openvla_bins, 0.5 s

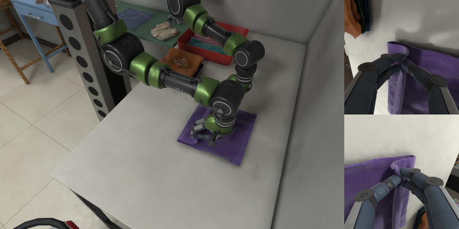R 90 72 731, -50 34 80, -80 -53 -27, 0, tips 0 -9 145, 12 5 147, -12 6 147. L 192 -74 857, -50 34 80, 73 66 17, 0, tips 0 8 145, 12 -8 148, -12 -9 148. Base. Camera 659, 0 -65 -76

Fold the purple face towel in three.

139 143 137 129 125 130 0 128 128 128 128 128 128 128 128 128 138 143 136 128 126 130 0 128 128 128 128 128 128 128 128 128 128 128 128
